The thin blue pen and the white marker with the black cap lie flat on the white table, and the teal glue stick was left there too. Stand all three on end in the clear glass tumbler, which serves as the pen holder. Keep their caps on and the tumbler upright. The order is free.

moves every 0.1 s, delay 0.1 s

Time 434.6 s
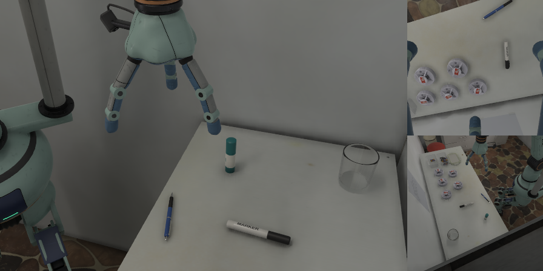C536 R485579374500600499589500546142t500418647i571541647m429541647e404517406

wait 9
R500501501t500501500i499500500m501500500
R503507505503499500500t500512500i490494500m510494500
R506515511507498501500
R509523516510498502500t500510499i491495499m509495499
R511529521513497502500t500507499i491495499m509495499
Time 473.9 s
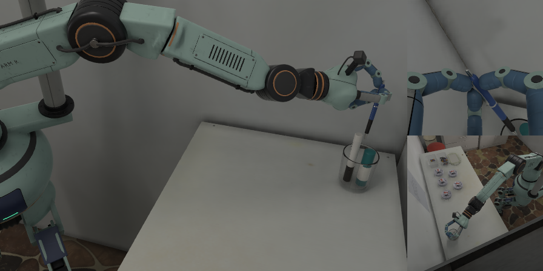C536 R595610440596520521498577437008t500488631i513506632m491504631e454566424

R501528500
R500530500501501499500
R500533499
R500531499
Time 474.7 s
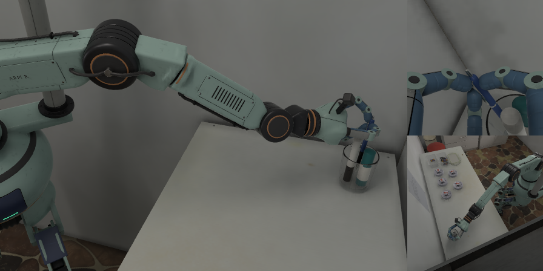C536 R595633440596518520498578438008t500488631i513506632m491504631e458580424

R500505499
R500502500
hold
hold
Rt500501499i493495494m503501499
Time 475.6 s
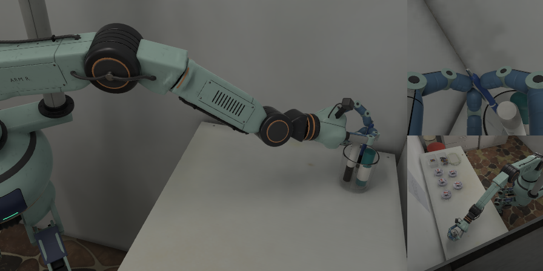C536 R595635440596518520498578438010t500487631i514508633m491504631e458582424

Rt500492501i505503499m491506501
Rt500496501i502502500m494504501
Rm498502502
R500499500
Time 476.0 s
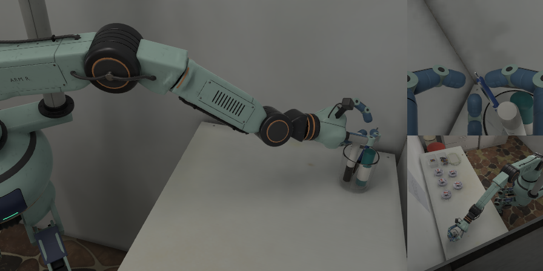C536 R595635440596518520498578438026t500479632i519511632m482510631e458582424

R500498500
R500498500
R500497500
hold
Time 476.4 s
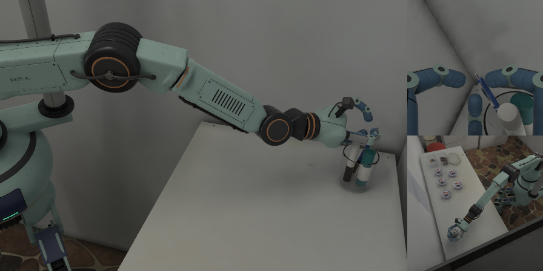C536 R595634440596518520498578438026t500479632i519511632m482511633e458582424

R500499500
hold
hold
R495495499t500490501i508505501m492505500
R489488498
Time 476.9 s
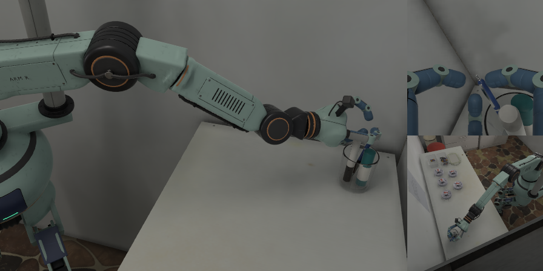C536 R595634440596518520498578438026t500479632i519511632m482511633e458581424

R483480496
R481473496t500497500
R485463497
R490455498
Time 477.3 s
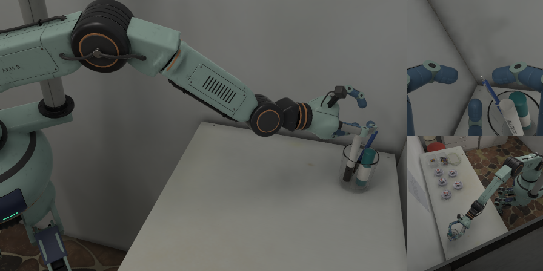C536 R589625438596518520498578438045t500469633i526515633m474515633e454568422

R492452499
R493456499
R494466499
R496476499
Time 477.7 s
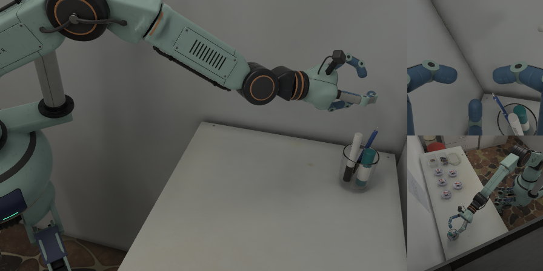C536 R585606438596518520498578438046t500469633i526516633m474516633e447553421

R498488500
hold
hold
R500500500
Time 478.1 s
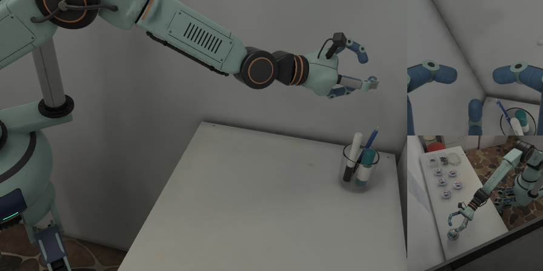C536 R583599437596518520498578438046t500469633i527516633m474516633e445549421

hold
hold
hold
hold
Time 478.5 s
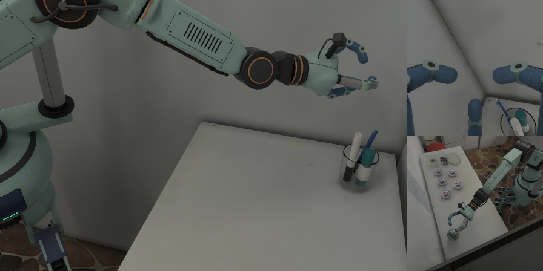C536 R583599437596518520498578438046t500469633i527516633m474516633e445549421

hold
hold
hold
hold
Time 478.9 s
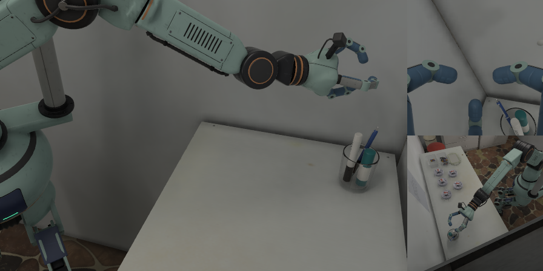C536 R583599437596518520498578438046t500469633i527516633m474516633e445549421

done
